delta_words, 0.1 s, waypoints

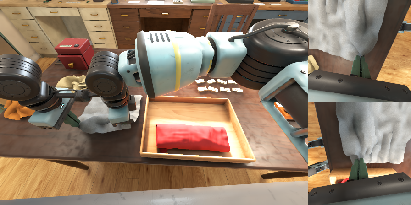R -99 361 202, 0 100 4, -19 -4 98, 2. L -276 360 191, 0 100 4, -5 4 -100, 2. Base. Head -3 52. Camera 424, 0 79 62, 100 0 0

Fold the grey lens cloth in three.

R down 7 near 9 tipaway 2 close 2 L right 1 down 11 near 12 tipaway 2 close 1 B500500500
